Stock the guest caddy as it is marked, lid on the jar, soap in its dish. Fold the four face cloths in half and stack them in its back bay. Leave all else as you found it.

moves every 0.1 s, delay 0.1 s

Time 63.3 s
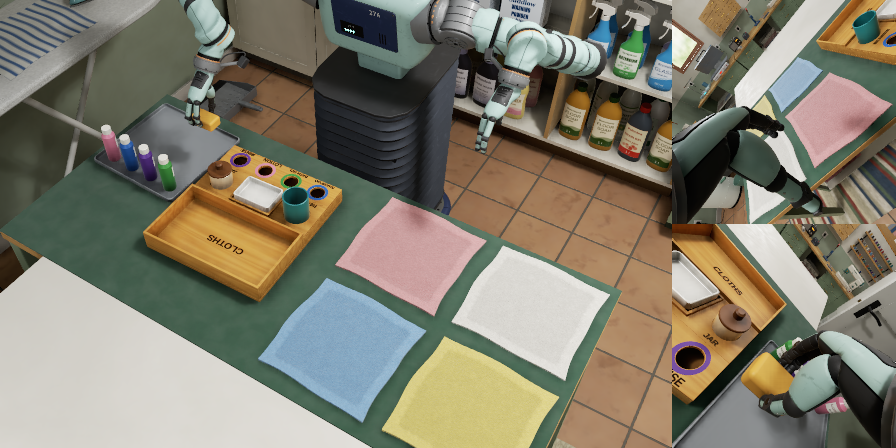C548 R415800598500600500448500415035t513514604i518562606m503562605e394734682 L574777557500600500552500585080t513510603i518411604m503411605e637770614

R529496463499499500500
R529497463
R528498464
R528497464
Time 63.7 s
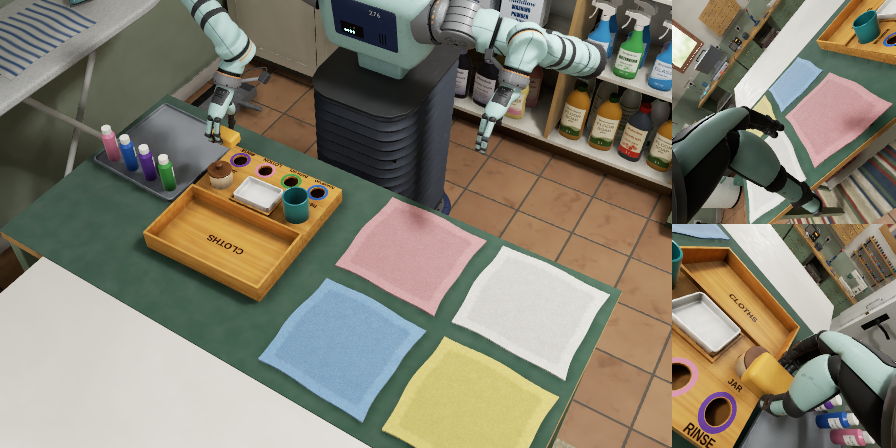C548 R429800581500600500449500414035t513514604i518562606m503562605e402734663 L574777556500600500552500585080t513510603i518411604m503411605e637770614

R528497463
R528498464
R525502467
R519507471
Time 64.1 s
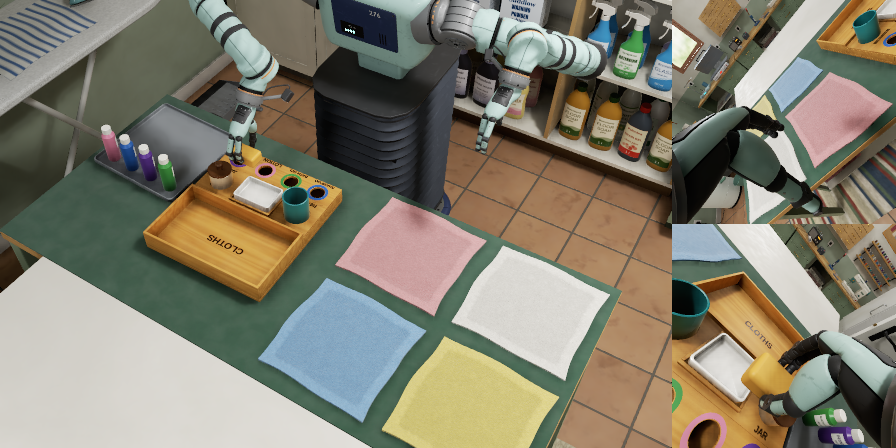C548 R442800565500600500449500414035t513514604i518562606m503562605e414736647 L575777556500600500552500585080t513510603i518411604m503411605e637770614

R510514480
R503519490
R499519496
R498517499
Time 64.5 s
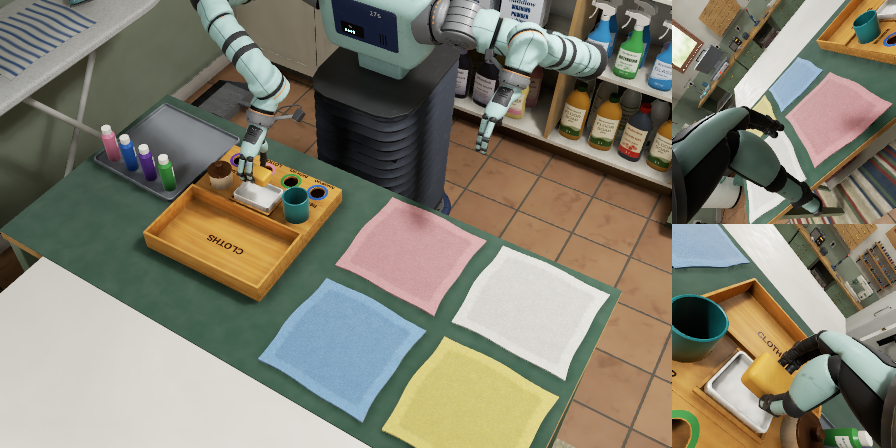C548 R445808559500600500449500414035t513514604i518562606m503562605e418742640 L574777556500600500552500585080t513510603i518411604m503411605e637770614

R499515500
R500514501500500500500
R499512501
R499510501
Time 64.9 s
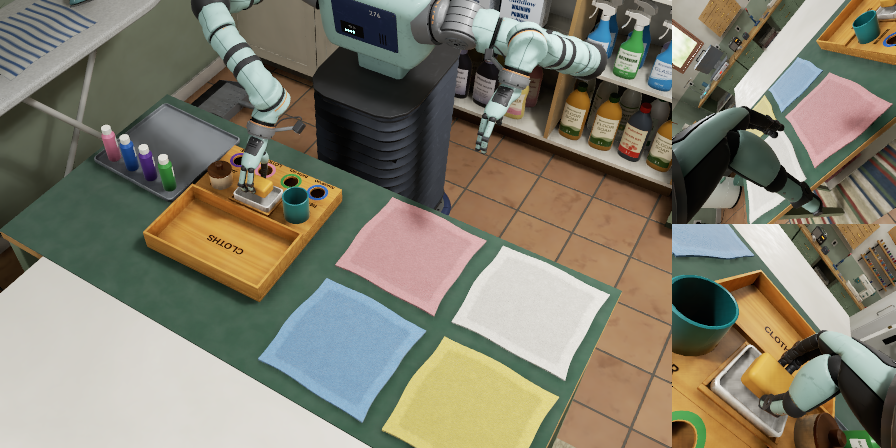C548 R445815558500600500449500414035t513514604i518562606m503562605e419747639 L575777556500600500552500585080t513510603i518411604m503411605e637770614

R500508502
R500507502
R500504502
hold
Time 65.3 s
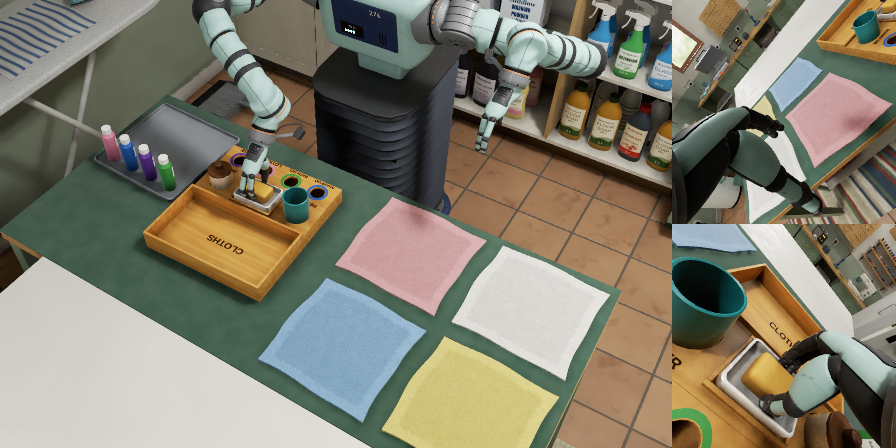C548 R445819558500600500449500414035t513514604i518562606m503562605e419749639 L574777556500600500552500585080t513510603i518411604m503411605e637770614

hold
Rt500509499i499495499m500497499
Rt500503500i500498500m500499500
Rt500499500i500501500m500501500
Rt500499500i500501500m500501500
Rt500498500i500502500m500502500
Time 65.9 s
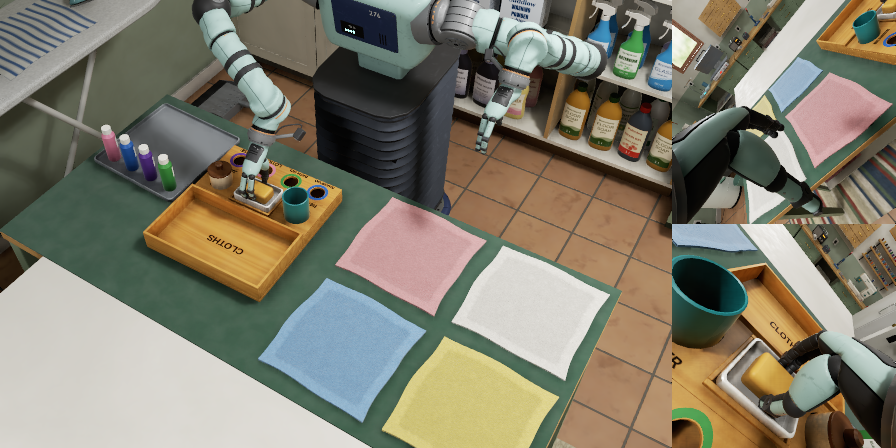C548 R445819558500600500449500414038t513513605i518564606m503563605e419749639 L574777556500600500552500585080t513510603i518411604m503411605e637770614

Rt500497500i500502500m500503500
Rt500494500i500504500m500505500
Rt500493500i500505500m500505500
R499499501t500492500m500506500
Rt500491500i500505500m500506500
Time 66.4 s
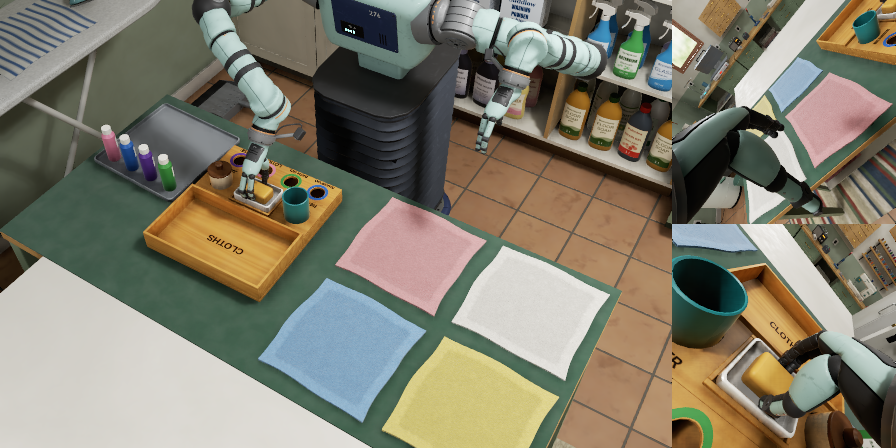C548 R445819559500600500449500414039t513513604i518565606m503565605e419749639 L575777557500600500552500585080t513510603i518411604m503411605e637770614

Rt500490500i501506500
Rt500489500m500507501
Rt500489500i501507500m500506501
Rt500488499m500506501
hold
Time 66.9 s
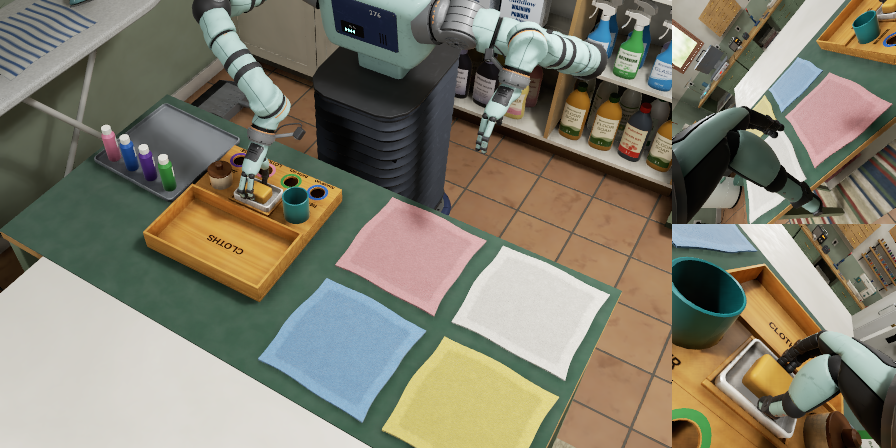C548 R445818558500600500449500414043t513511605i518566606m504568605e419749639 L575777557500600500552500585080t513510603i518411604m503411605e637770614

Rt499488499i500507499
Rt499488499
Rt499493500i500505500m500503501
R500500502t499499501i500500501m500500501
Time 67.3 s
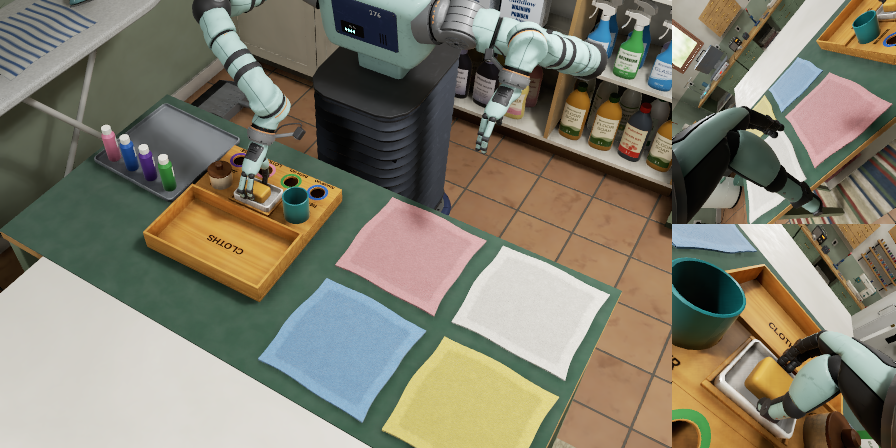C548 R445818558500600500449500414046t513510604i518567605m504569605e419749639 L575777557500600500552500585080t513510603i518411604m503411605e637770614

R500496502t500504500i499497500m500498500
R500489501t500509500i499494500m500496500
R500480501t500499500i500502500m500501500
R500476502m500502500
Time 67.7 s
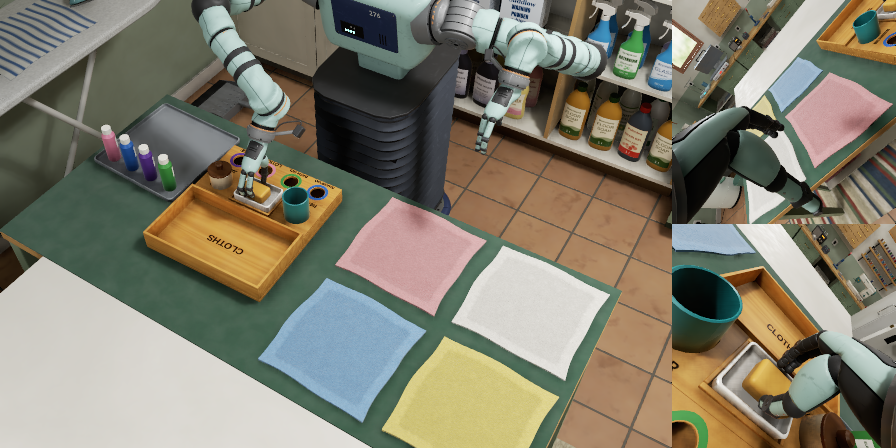C548 R445814558500600500449500414038t513515604i517564605m504567605e419746639 L574777556500600500552500585080t513510603i518411604m503411605e637770614

R500479502m500502500
R500485502
R500492501
hold
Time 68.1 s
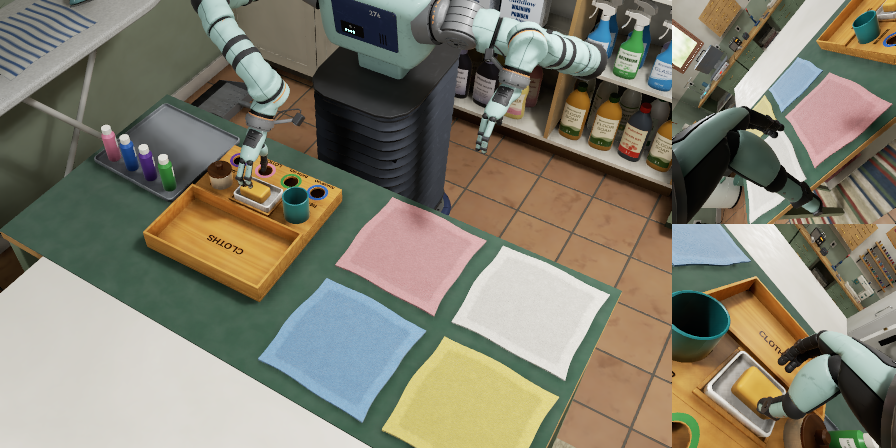C548 R445808558500600500449500414046t513510604i518569605m504569605e419742640 L575777557500600500552500585080t513510603i518411604m503411605e637770614

hold
hold
R496494504
R491489506
R485485509
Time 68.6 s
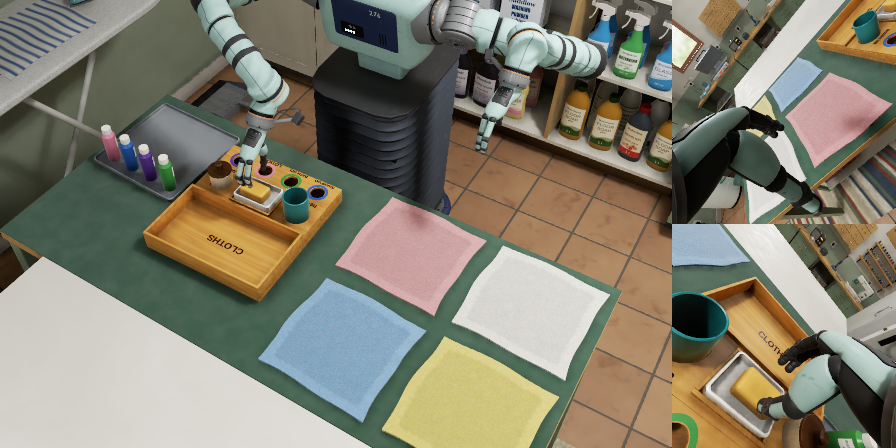C548 R444806559500600500449500414046t513510604i518569605m504569605e417741642 L575777556500600500552500585080t513510603i518411604m503411605e637770614

R478482512
R470483516
R463487519
R458491522
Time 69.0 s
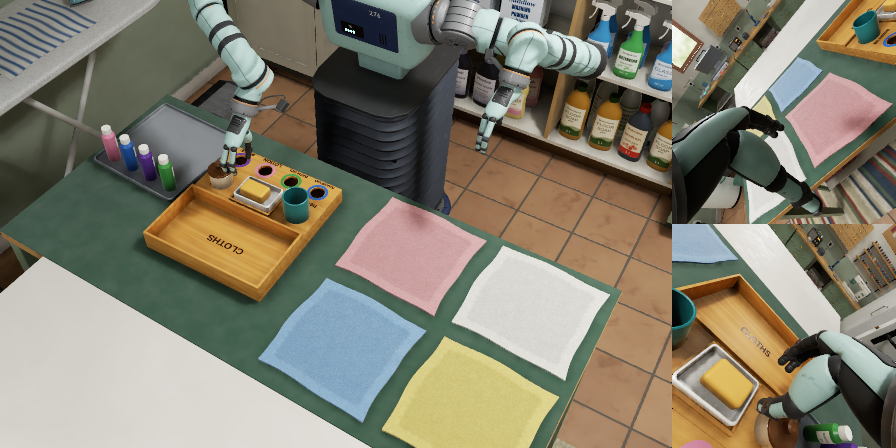C548 R432800564500600500449500414046t513510604i518569605m504569605e409737651 L574777556500600500552500585080t513510603i518411604m503411605e637770614

R457496523
R456497523
R456497523
R456497523
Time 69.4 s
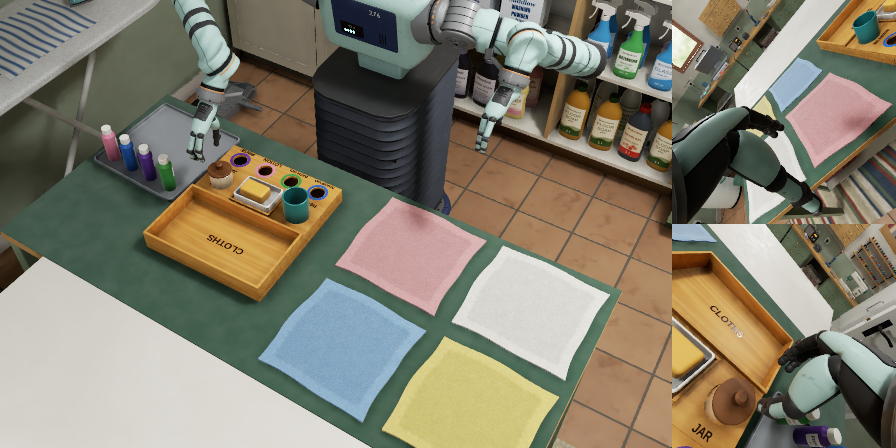C548 R412798573500600500449500414046t513510604i518569605m504569605e400737664 L574777557500600500552500585080t513510603i518411604m503411605e637770614

R456497523
R456497523
R456498523
R457497522
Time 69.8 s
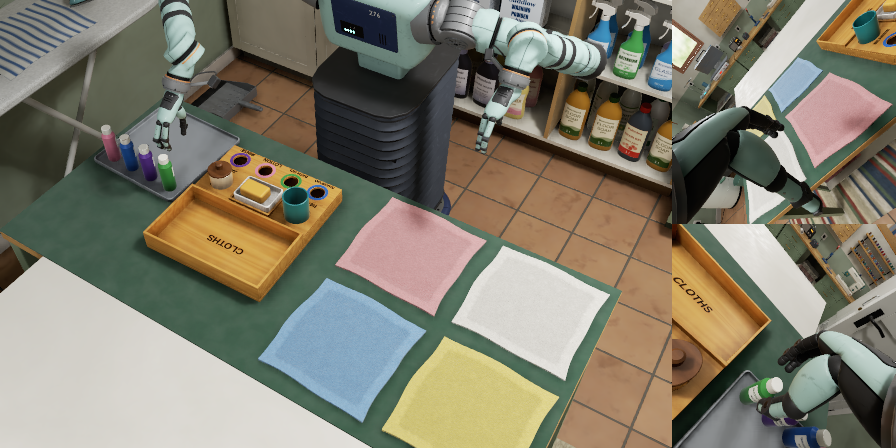C548 R392797581500600500449500414046t513510604i518569605m504569605e394739676 L574777557500600500552500585080t513510603i518411604m503411605e637771614

R457497523
R457497523
R459499521
R466504518
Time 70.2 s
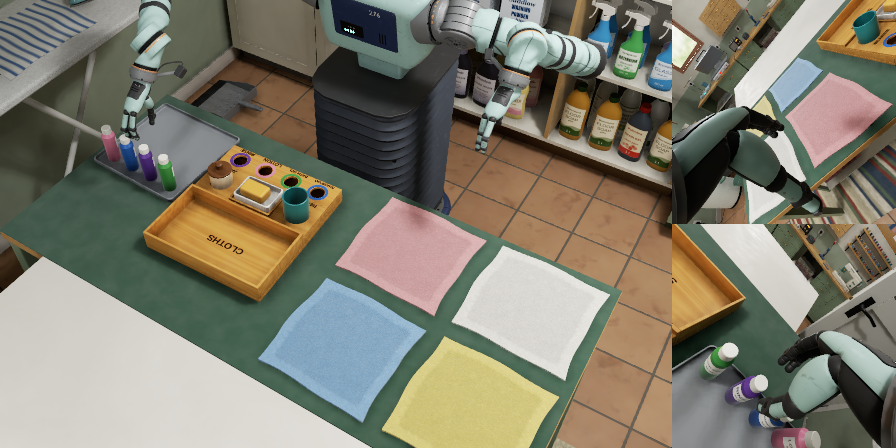C548 R372797590500600500449500414046t513510604i518569605m504569605e391741684 L574777557500600500552500585080t513510603i518411604m503411605e637771614

R474512514
R485515508
R495516504
R499515502
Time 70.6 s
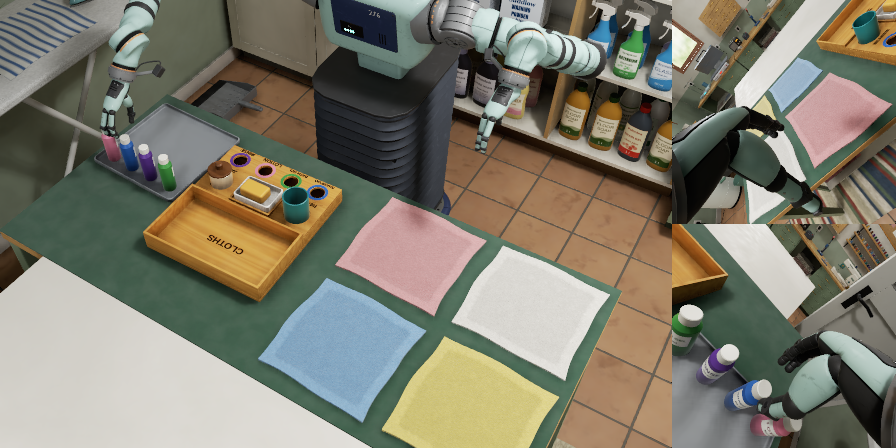C548 R362803595500600500449500414046t513510604i518569605m504569605e390745686 L574777557500600500552500585080t513510603i518411604m503411605e637770614

R500514501
R501512501
R501509501
R500505501
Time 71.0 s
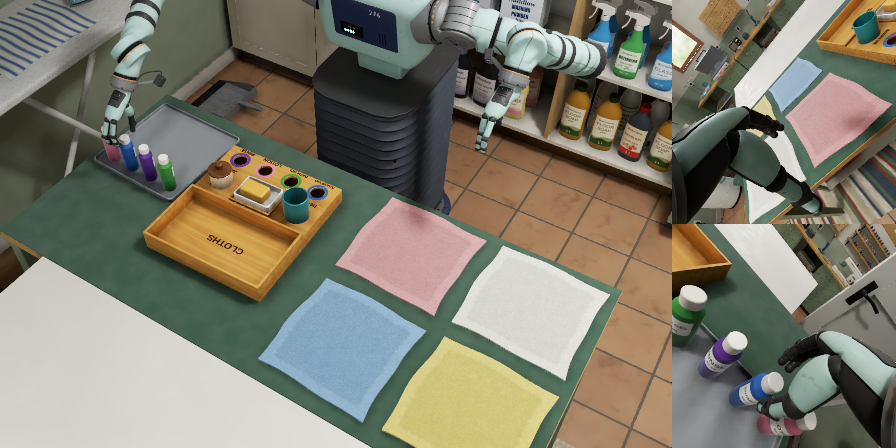C548 R362809595500600500449500414046t513510604i518569605m504569605e390748685 L574777557500600500552500585080t513510603i518411604m503411605e637770614

hold
hold
R501498501
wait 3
R501498501
hold
R501499501
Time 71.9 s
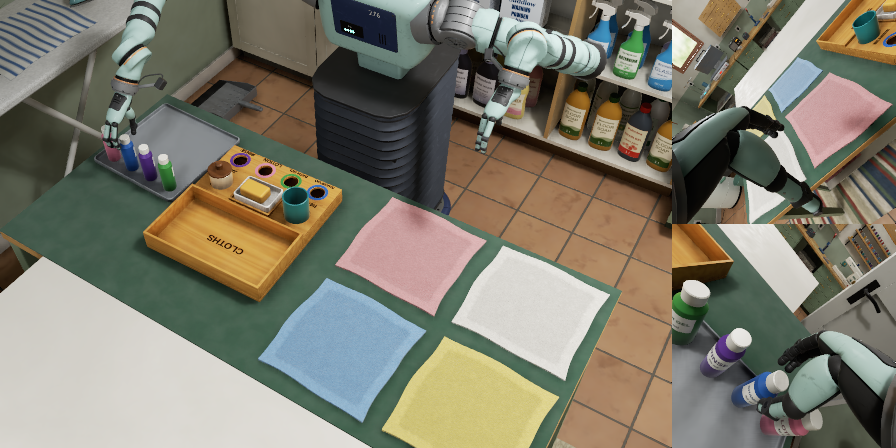C548 R363810594500600500449500414046t513510604i518569605m504569605e390748685 L574777557500600500552500585080t513510603i518411604m503411605e637770614

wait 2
Rt500506500i500495500m500495500
hold
Ri500495500m500495500
Rt500504500i500495500m500495500
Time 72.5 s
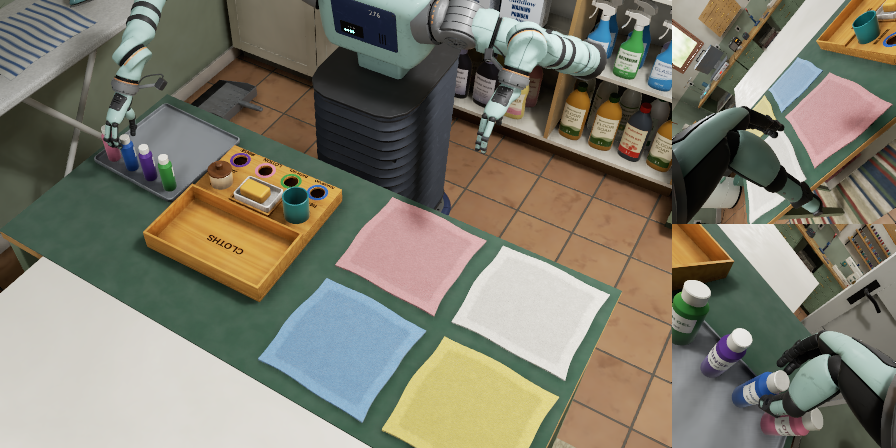C548 R363810594500600500449500414036t513515604i518564605m504564605e390748685 L574777557500600500552500585080t513510603i518411604m503411605e637770614

Rt500504500i500495500m500495500
Rt500504500i500495500m500495500
Rt500504500i500495500m500495500
Rt500504500i500495500m500495500
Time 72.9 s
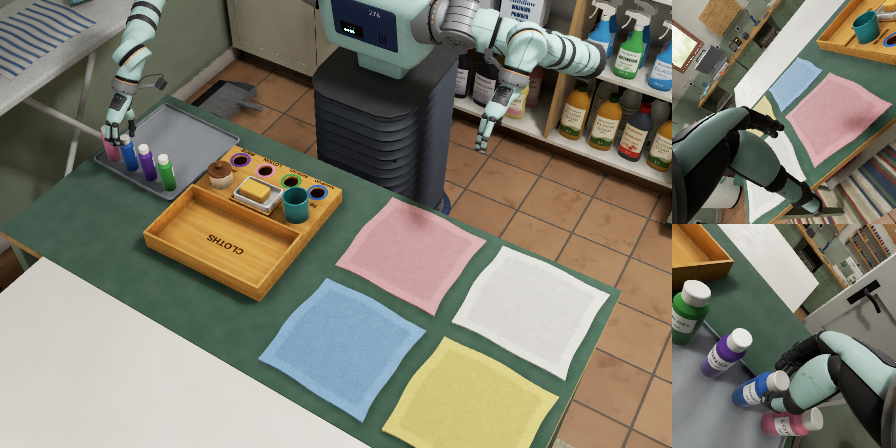C548 R363810594500600500449500414026t513519604i518558605m504558605e390748685 L574777557500600500552500585080t513510603i518411604m503411605e637770614

Rt500504500i500495500m500495500
Rt499504500i500495500m500495500
Rt499504500i500495500m500495500
Rt500499500m500499500
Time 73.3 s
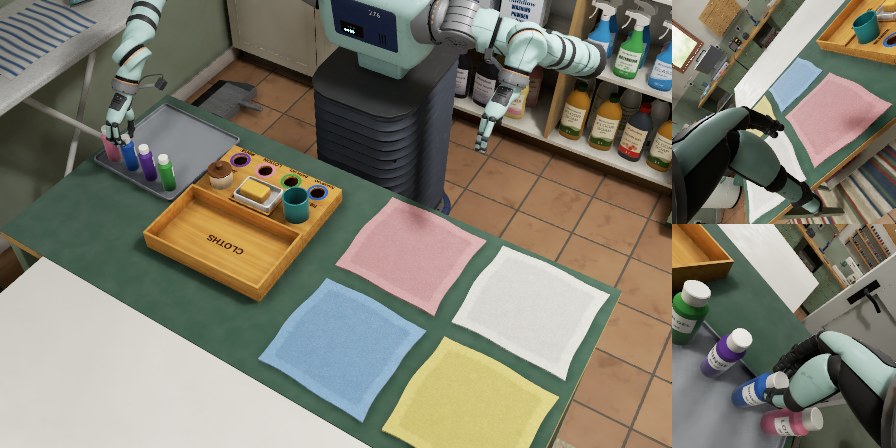C548 R363810594500600500449500414018t513522605i518553606m504553606e390748685 L574777557500600500552500585080t513510603i518411604m503411605e637770614

Rt501506499i500497499m500498499
Rt501513496i499494497m500497498
Rt502519494i499491496m500495497
Rt501512497i500494498m500497499
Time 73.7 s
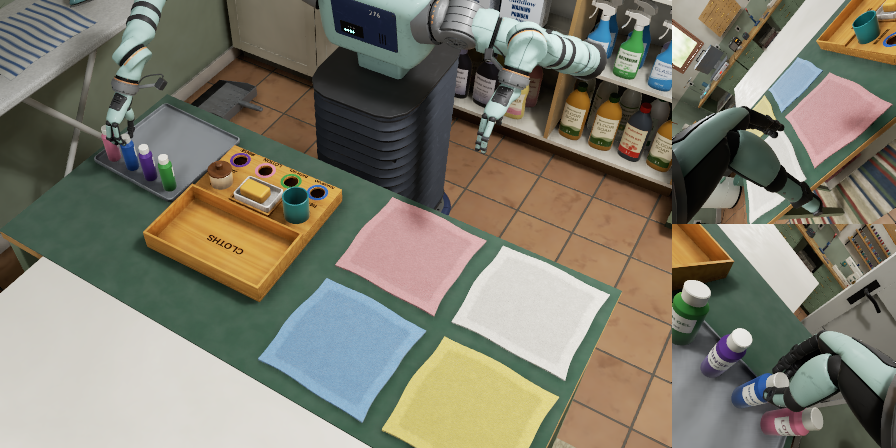C548 R363810594500600500449500414015t513524604i517552605m503553605e390748685 L574777557500600500552500585080t513510603i518411604m503411605e637770614

Rt500510497
Rm500496498
Ri499494498
hold
